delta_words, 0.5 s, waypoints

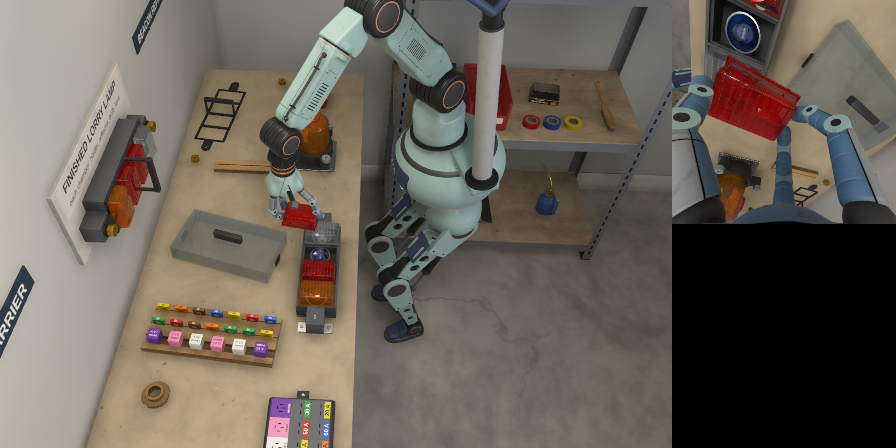R -126 1178 1066, -1 100 1, -98 -1 18, 65, tips 0 -88 143, 14 9 147, -15 9 147. Base. Camera 1323, 0 76 65, 100 0 0

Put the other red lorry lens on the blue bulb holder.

R right 49 down 48 near 64 ccw 8 close 15t500507503i496494497m504494497 B500500500
